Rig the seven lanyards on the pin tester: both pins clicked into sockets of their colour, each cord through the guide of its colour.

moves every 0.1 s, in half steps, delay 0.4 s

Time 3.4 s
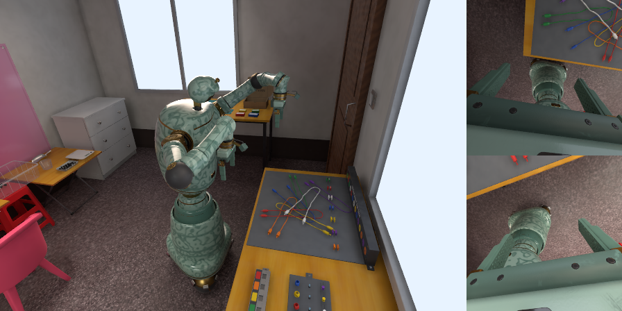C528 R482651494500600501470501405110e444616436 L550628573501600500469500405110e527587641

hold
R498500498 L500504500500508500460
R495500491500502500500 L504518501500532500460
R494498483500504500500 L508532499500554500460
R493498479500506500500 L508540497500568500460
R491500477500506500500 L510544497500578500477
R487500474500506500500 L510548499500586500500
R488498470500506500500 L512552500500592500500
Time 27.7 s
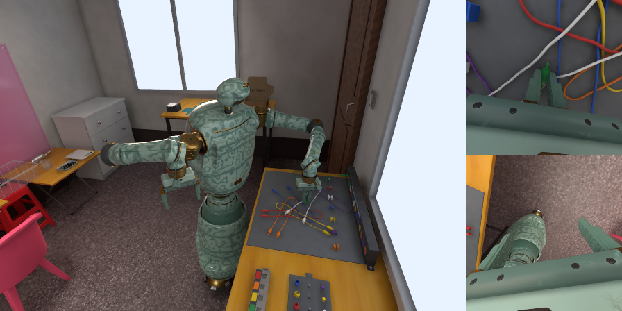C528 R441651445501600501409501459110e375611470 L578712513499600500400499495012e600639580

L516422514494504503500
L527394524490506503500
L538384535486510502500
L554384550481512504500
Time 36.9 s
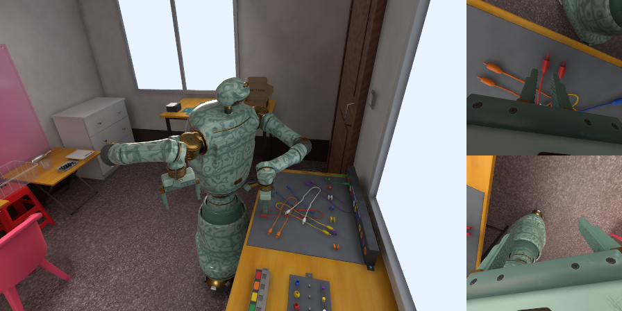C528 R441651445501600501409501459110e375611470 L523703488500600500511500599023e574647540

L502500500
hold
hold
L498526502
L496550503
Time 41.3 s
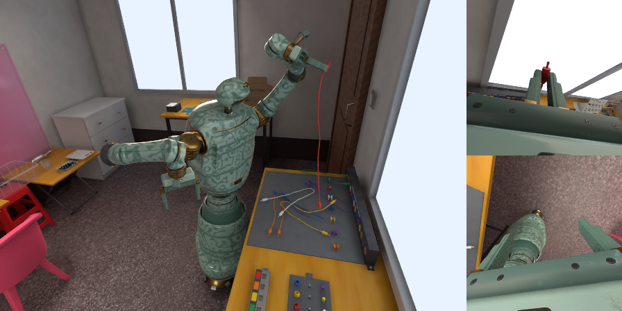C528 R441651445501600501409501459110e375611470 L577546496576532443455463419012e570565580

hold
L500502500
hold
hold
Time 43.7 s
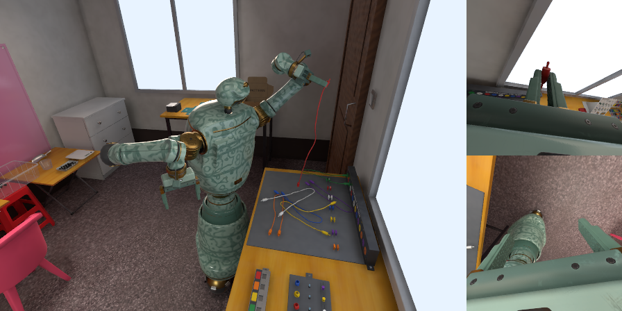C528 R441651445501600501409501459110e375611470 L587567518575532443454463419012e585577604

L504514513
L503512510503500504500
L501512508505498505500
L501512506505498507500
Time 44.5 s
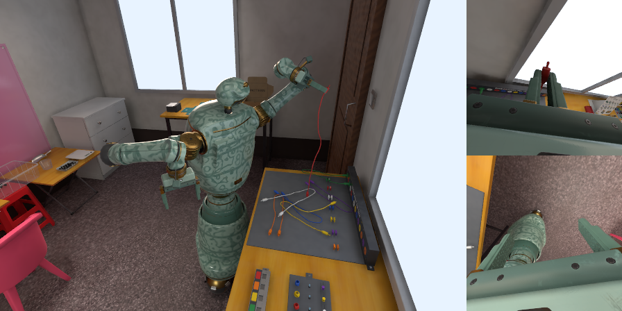C528 R441651445501600501409501459110e375611470 L590575526575536444456464418012e588582612

L505538525510502517500
L511558550513504526500
L516580575516506534500
L520602595518506543500
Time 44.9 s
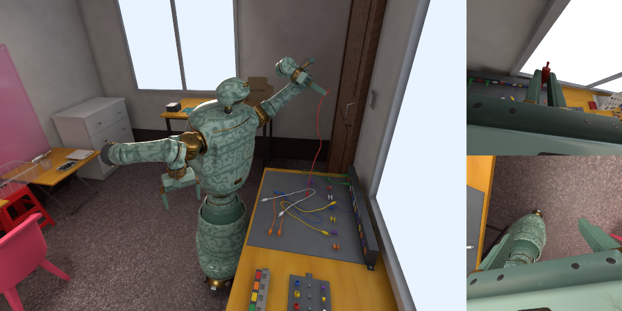C528 R441651445501600501409501459110e375611470 L591579528571545446459465416012e588583613

L520618604520506547500
L520632606522508549500
L517638601522508547500
L513638582519506541500
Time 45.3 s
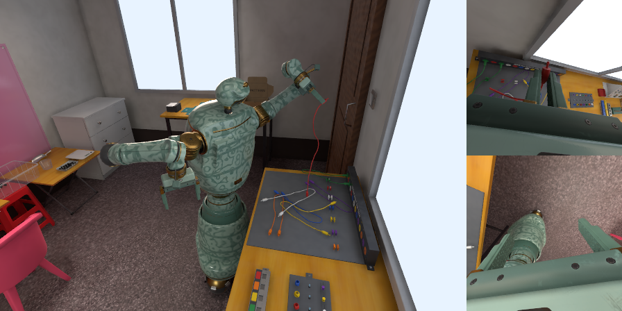C528 R441651445501600501409501459110e375611470 L594593540558564449463465414012e590591623

L510636562518504535500
L512632530519502523500
L518630500520500513500
L538632475522498505500
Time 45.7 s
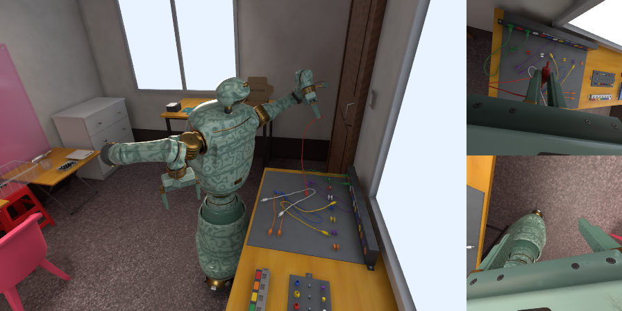C528 R441651445501600501409501459110e375611470 L598622561529586457470466411012e587614643

L556636459524498501500
L571638449526498499500
L582638444527498498500e562480399
L584628447525498497500
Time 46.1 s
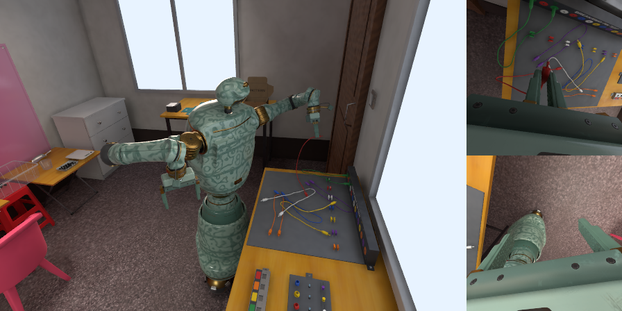C528 R441651445501600501409501459110e375611470 L602651566514594470474474407012e583625650

L581612454518498498500
L567594467510500501500
L555578479504500503500
L544558486502500502500
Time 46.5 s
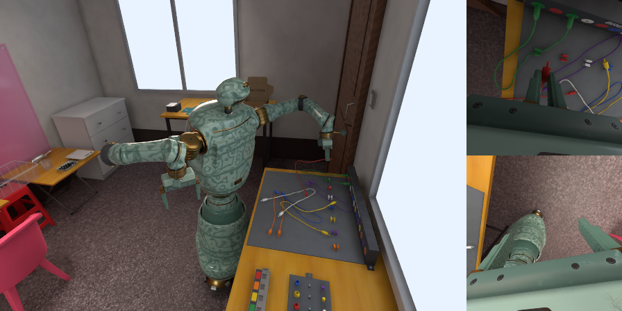C528 R441651445501600501409501459110e375611470 L617681555513599490475493403012e593622635

L534544488500500502500
L519522492
L507504495
L500496498500500500500
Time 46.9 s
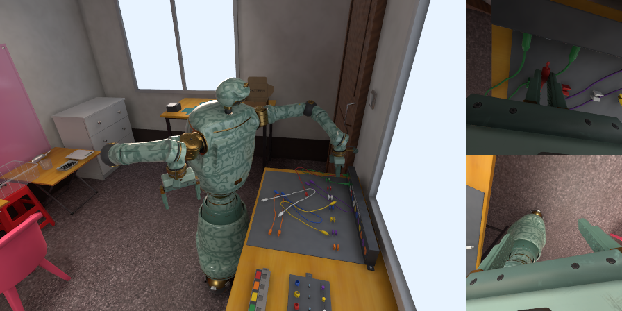C528 R441651445501600501409501459110e375611470 L630699550510599497476500403012e600625617

hold
hold
hold
hold
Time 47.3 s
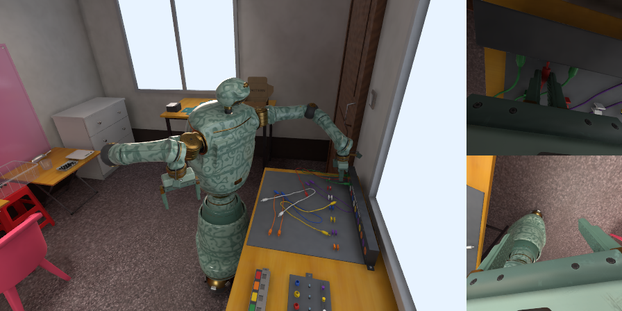C528 R441651445501600501409501459110e375611470 L634706548509600497476500403012e602627613

hold
L500496498
hold
hold
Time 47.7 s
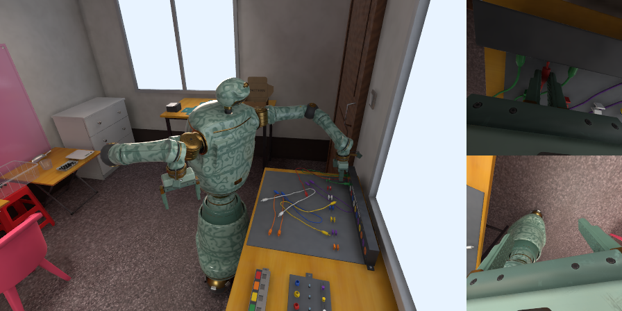C528 R441651445501600501409501459110e375611470 L634706548508600498476500403012e602627613

hold
hold
hold
hold
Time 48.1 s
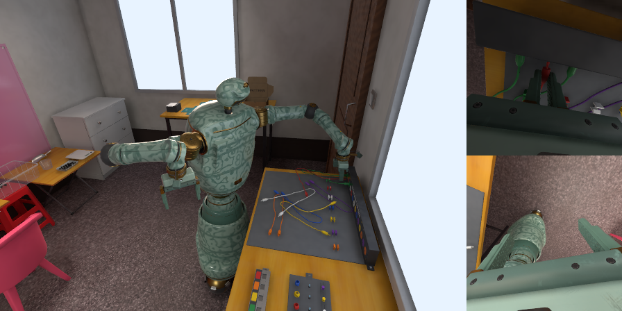C528 R441651445501600501409501459110e375611470 L634705548509600498476500403012e602627612

hold
L504500501
L510500499
L512500498
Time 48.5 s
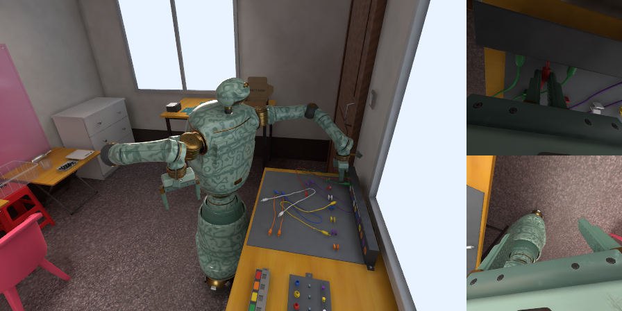C528 R441651445501600501409501459110e375611470 L634705548509600498476500403012e602627612

L514498498
L517498496
L521500495500500498500
L523498493499500494500
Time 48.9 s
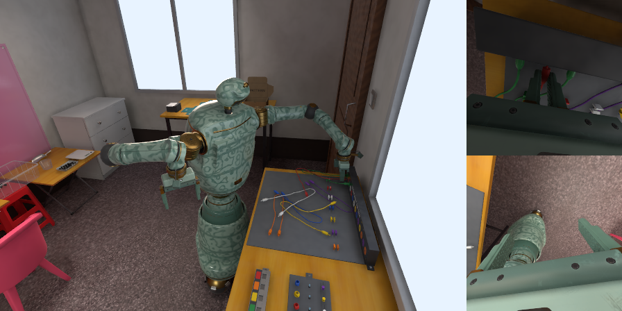C528 R441651445501600501409501459110e375611470 L636705547508600498476500403012e602627612

L523498493497498492500
hold
L515498496
hold
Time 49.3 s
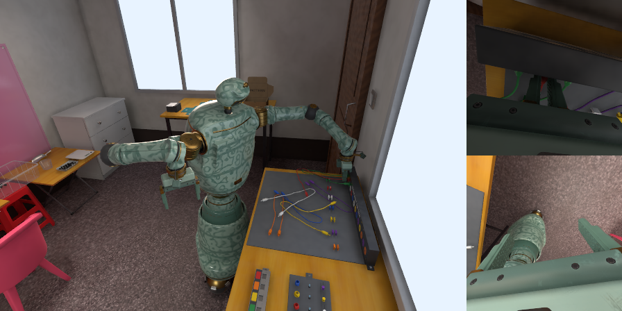C528 R441651445501600501409501459110e375611470 L638705547508600498476500403012e602628609

hold
L504498499498500498500
L496498501500500500500
hold
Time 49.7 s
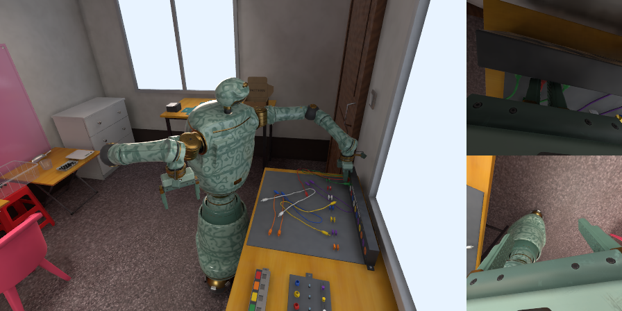C528 R441651445501600501409501459110e375611470 L639705547509600498477500403012e602628609

L496498501
hold
hold
L500498500
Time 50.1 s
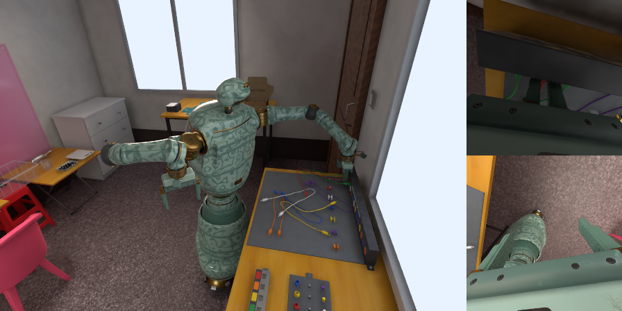C528 R441651445501600501409501459110e375611470 L640705547509600498477500403012e602628609

hold
hold
L498498502
L498498502500500500511
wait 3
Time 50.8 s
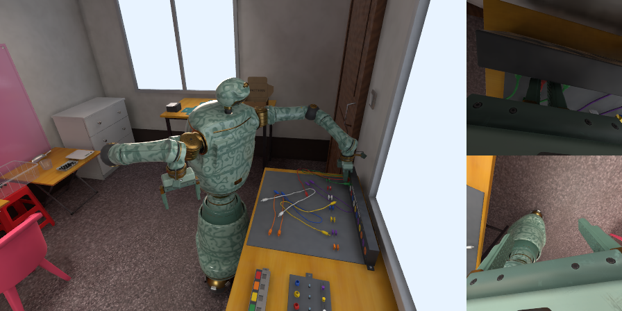C528 R441651445501600501409501459110e375611470 L640705547509600498476500403012e602628609

hold
L498490500
L494478501500502500503
L478462495500512500500
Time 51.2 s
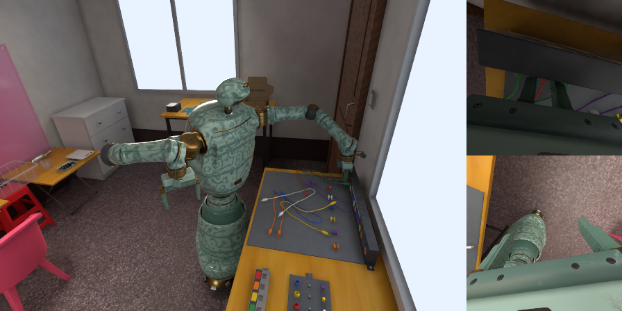C528 R441651445501600501409501459110e375611470 L639705547509600498476500403023e602628609

L457450486502524500500
L436460477504540503500
L419482473505556505500
L404500467507572505500
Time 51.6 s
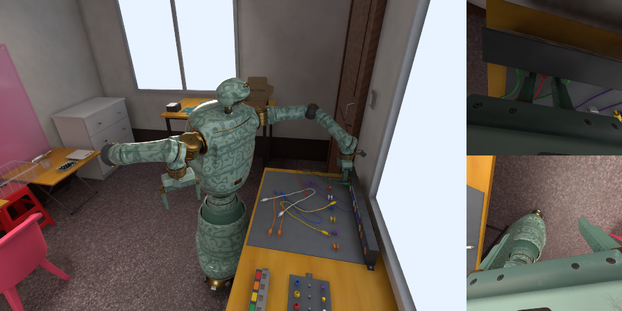C528 R441651445501600501409501459110e375611470 L638702547509600498475500403026e602627610

L392508463507586505500
L386510463505592507500
L384512462505590507500e505502462
L394514466503576506500
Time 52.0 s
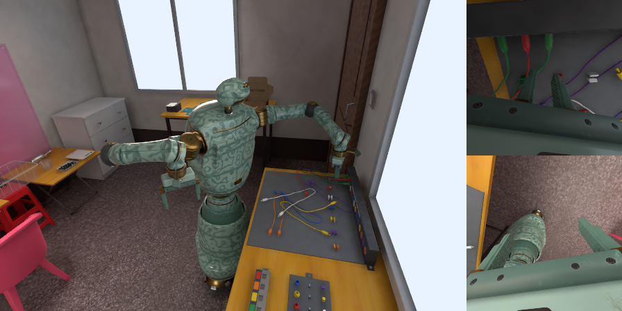C528 R441651445501600501409501459110e375611470 L626696542507600498450502414026e602624612

L404514467501560506500
L417516473501544504500
L432520479502530502500
L457514486500516502500
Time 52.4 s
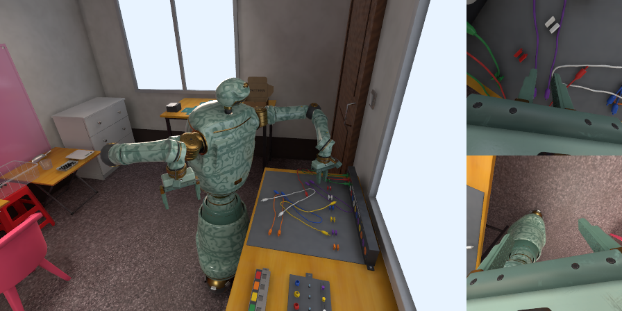C528 R441651445501600501409501459110e375611470 L599698533503600500405503470026e603625605

L483504494
hold
hold
hold
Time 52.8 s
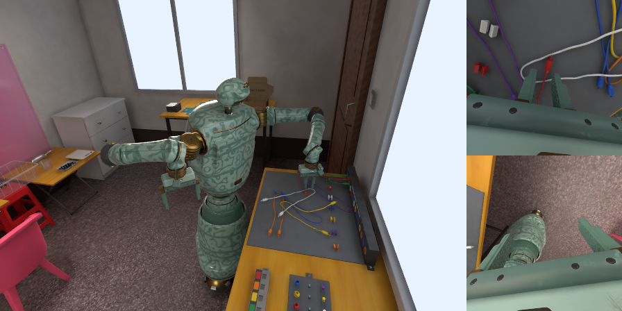C528 R441651445501600501409501459110e375611470 L583702527501600501400501499026e603627595

hold
L502500502
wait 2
L500500500
hold
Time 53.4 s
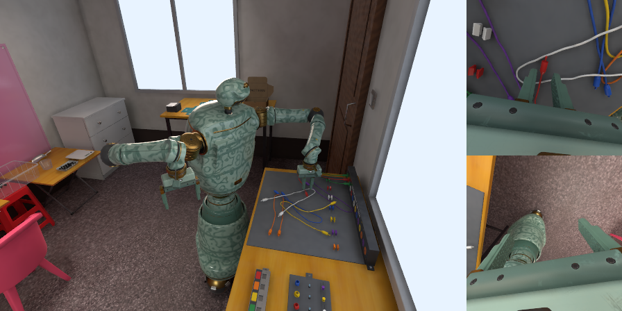C528 R441651445501600501409501459110e375611470 L582702527500600500400500500026e603628594

hold
L499528504500502500500
L499552506
L499548504500502502500
L500532502
L500514502
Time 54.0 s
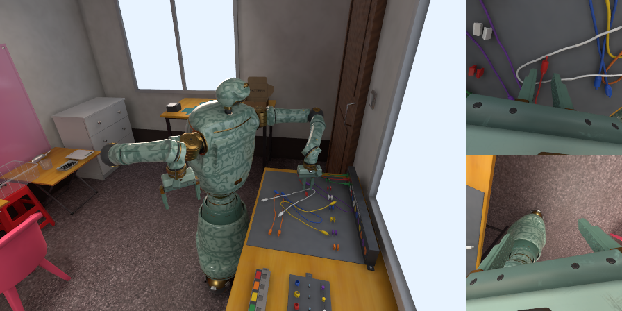C528 R441651445501600501409501459110e375611470 L582703527500600500400500500026e603628594

hold
hold
L500500500500500500474
hold
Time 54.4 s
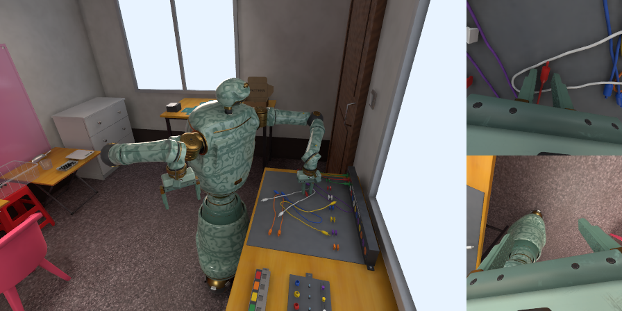C528 R441651445501600501409501459110e375611470 L582712528499600500400499501026e603634594

hold
L498500502
hold
hold
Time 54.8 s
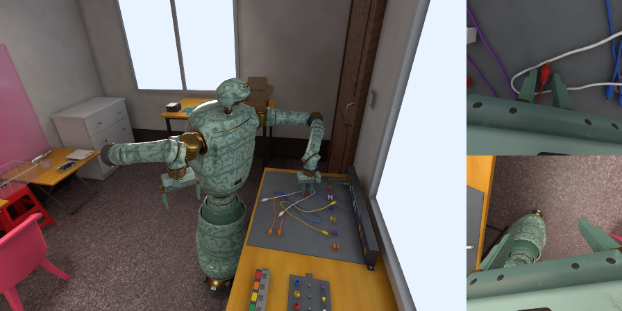C528 R441651445501600501409501459110e375611470 L582712528499600500400499501012e603634594

hold
L506462501498502502500
L514420502494504501500
L528388502488508502500
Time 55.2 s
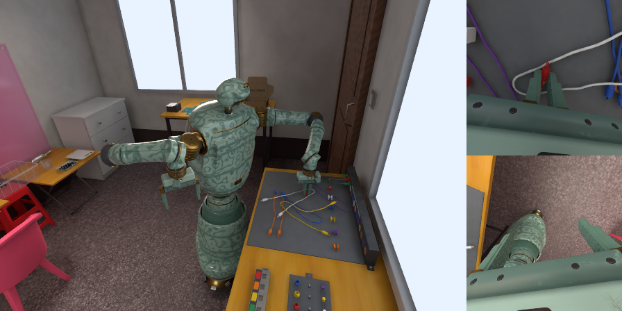C528 R441651445501600501409501459110e375611470 L582712528499600500400499501012e603634594

L544380504479512505500
L566398505471516506500
L588430508463520505500
L604476510461522505500
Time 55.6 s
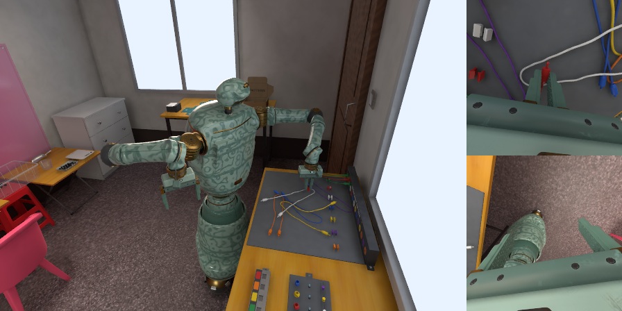C528 R441651445501600501409501459110e375611470 L584701528499600496400499504012e603630597

L603518512464518501500
L576562508476510499500
L542592506488504498500e497528504
L516594502
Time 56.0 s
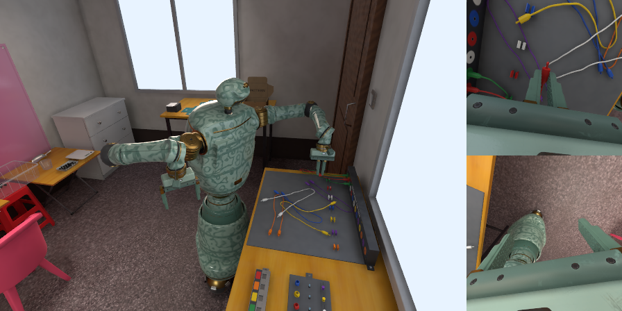C528 R441651445501600501409501459110e375611470 L600682529493596474402497517012e601625614

L504576501
L500546502
hold
L498500500
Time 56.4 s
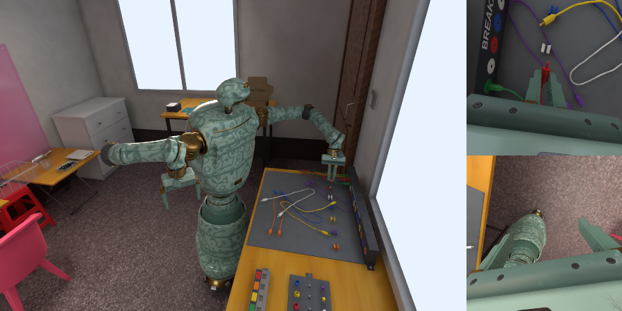C528 R441651445501600501409501459110e375611470 L614697531490591461403499525012e599632622

hold
hold
hold
L498500500
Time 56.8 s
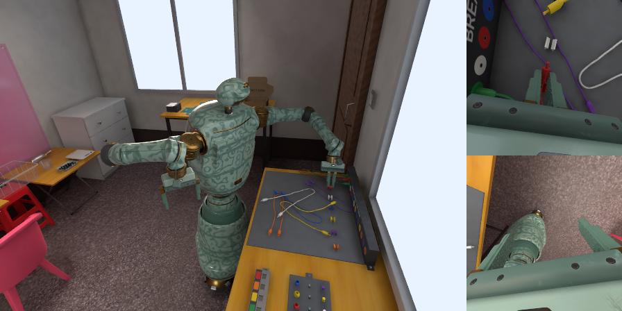C528 R441651445501600501409501459110e375611470 L614705531490591461403500524012e599635620

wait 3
L499514496
L499530494
L499532496
L500522500
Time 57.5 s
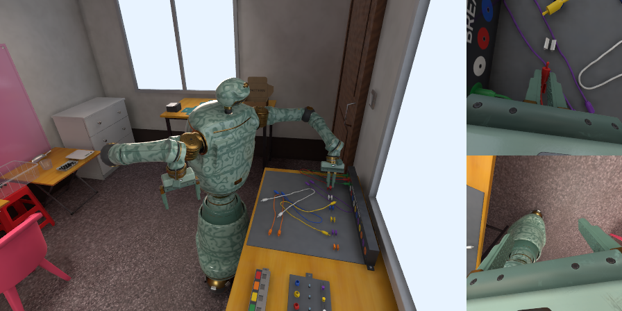C528 R441651445501600501409501459110e375611470 L614705531490591461403500525012e599635620

hold
L500502498500498500500
L508500487502484500500
L518498474506464499500
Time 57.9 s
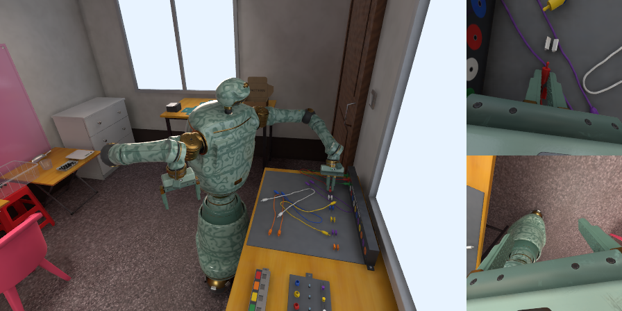C528 R441651445501600501409501459110e375611470 L614710530490591461403500525012e600637618

L527492467512436498500
L531486466516416500500
L531482468520408505500e512476429
L530482474521406511500
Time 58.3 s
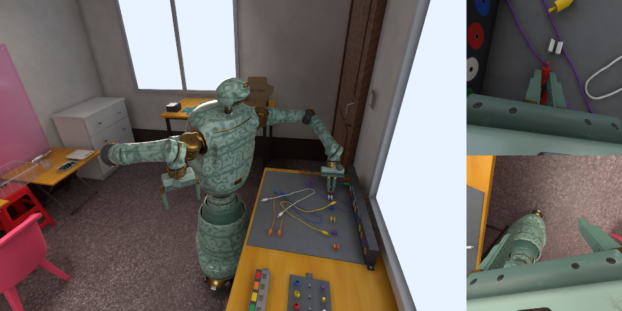C528 R441651445501600501409501459110e375611470 L615711528493592461401499516012e600638617

L527482479518402513500
L522486487517402512500
L519488490514406514500
L517494494510414515500
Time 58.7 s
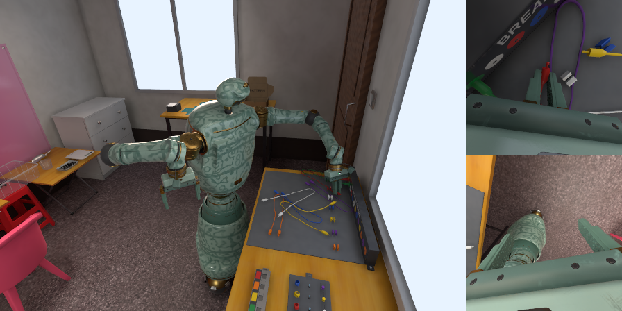C528 R441651445501600501409501459110e375611470 L621708521511596475410499456012e602635605

L510496497505446509500
L502498500
L500498502500498500500
hold
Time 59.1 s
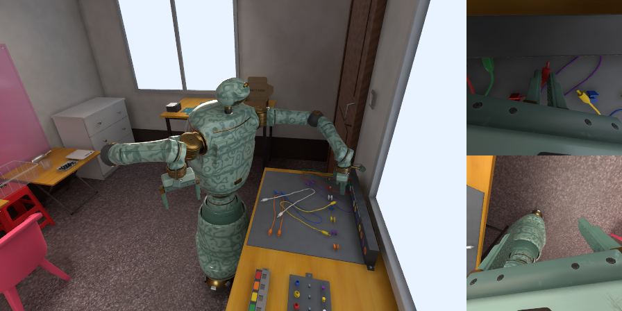C528 R441651445501600501409501459110e375611470 L626706518510599495460499408012e603631590

hold
L506500497500498502500
L517500494
L523500493
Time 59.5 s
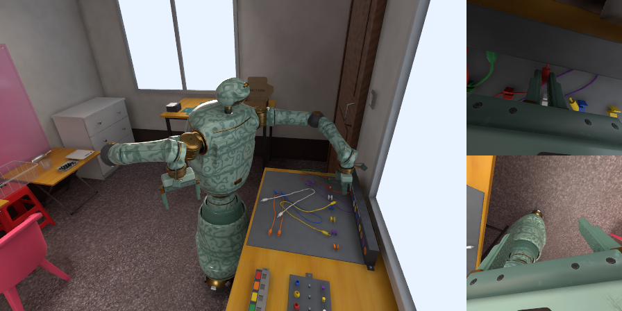C528 R441651445501600501409501459110e375611470 L627705518508600498475500403012e602630586

L525500493499500496500
L527498492
L525500491499500494500
L523500493
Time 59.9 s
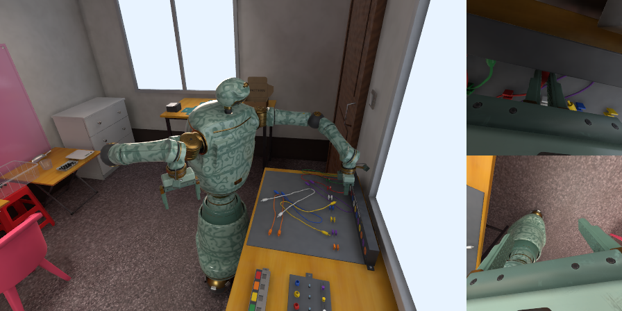C528 R441651445501600501409501459110e375611470 L629706517507600498476500403012e602631585

L519500494497500494500
L517500494
hold
L515500494
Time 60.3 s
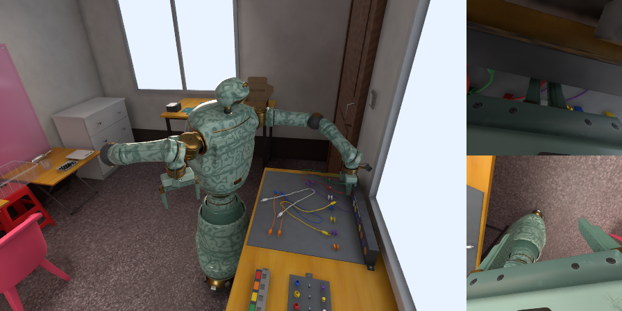C528 R440651445501600501409501459110e375611470 L632705517508600499476501403012e601632583

L506500497498500498500e500488502
L498500500498500500500e501490504
L496500501500500500500
hold
L496500499
hold
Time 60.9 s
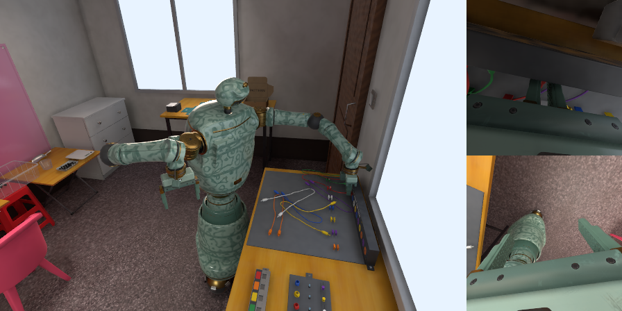C528 R441651445501600501409501459110e375611470 L632705517508600498476500403012e601631582

L496500499500500500511
hold
hold
hold
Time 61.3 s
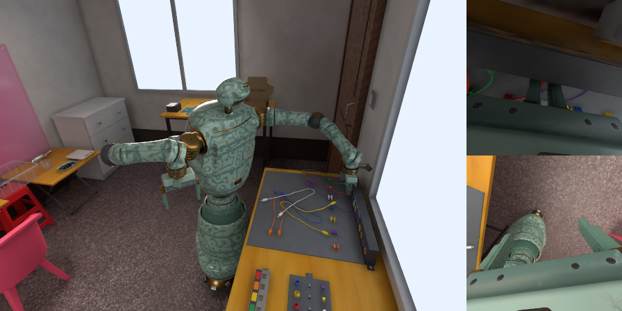C528 R441651445501600501409501459110e375611470 L632705517508600499476500403012e602630583

L500496502
L498488502
L494474497
L474458484498492502497
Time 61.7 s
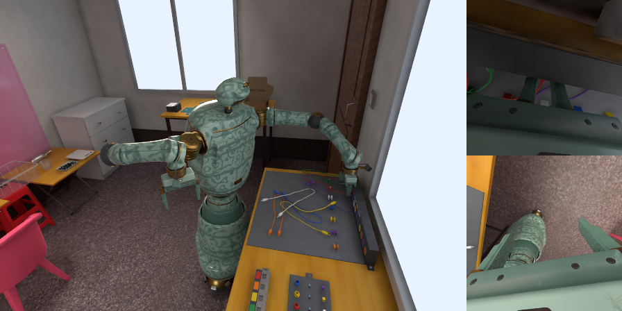C528 R441651445501600501409501459110e375611470 L631705516508600499476500403023e602630583

L448450469497480504500
L418470451499460506500
L397498438501442508500
L390518433501436510500
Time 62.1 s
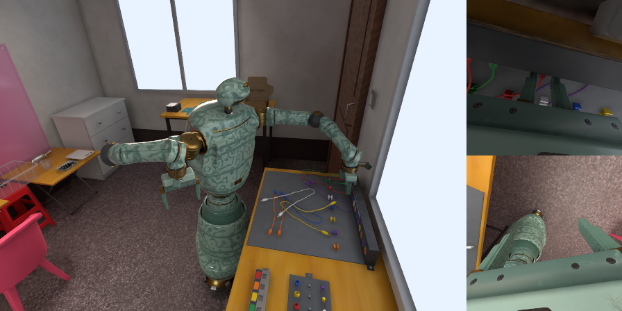C528 R441651445501600501409501459110e375611470 L630702516508600498477500403023e602629583

L392522435499442508500
L408522445499460506500e476496440
L427522458499478504500
L459514474500490502500
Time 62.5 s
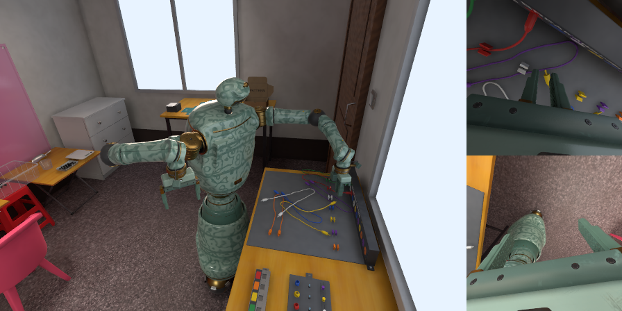C528 R441651445501600501409501459110e375611470 L612698504503600499510499401020e600624577

L487504492
hold
hold
hold
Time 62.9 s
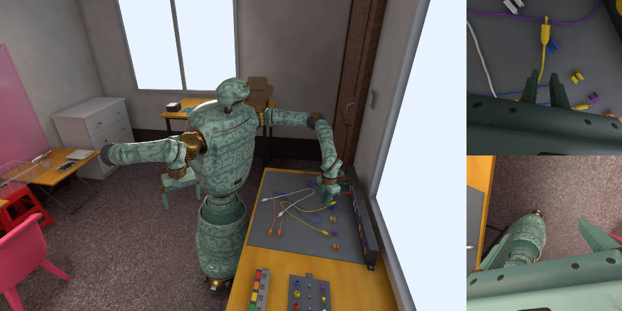C528 R441651445501600501409501459110e375611470 L595702494500600500535500406020e595624564

hold
L497520508500506500500
L494538513500512500500
L496542512
L499534504
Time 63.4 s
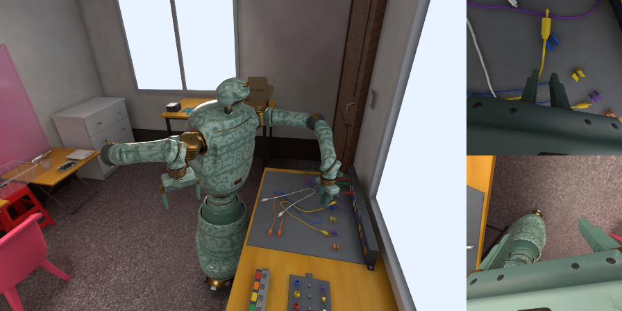C528 R441651445501600501409501459110e375611470 L593703493500600500536500407020e595624562

L500526502
L498518500
hold
hold
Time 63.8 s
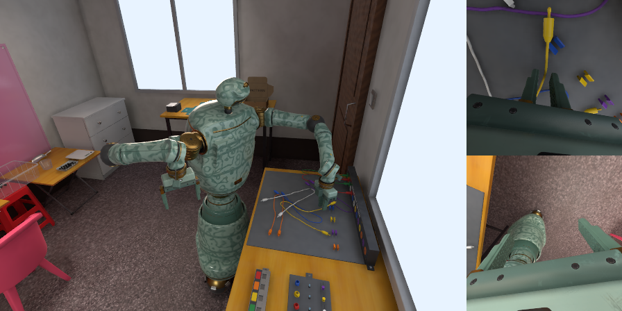C528 R441651445501600501409501459110e375611470 L593709495500600500531500405020e595628563

hold
L500502500500500500481
hold
hold
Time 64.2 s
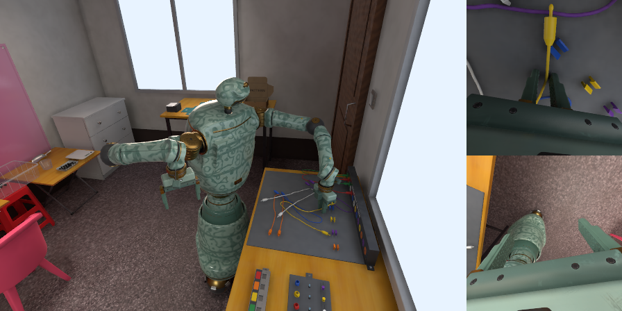C528 R441651445501600501409501459110e375611470 L592713495500600500531500405020e595630562

hold
hold
hold
L500496502
L498472502500504500500
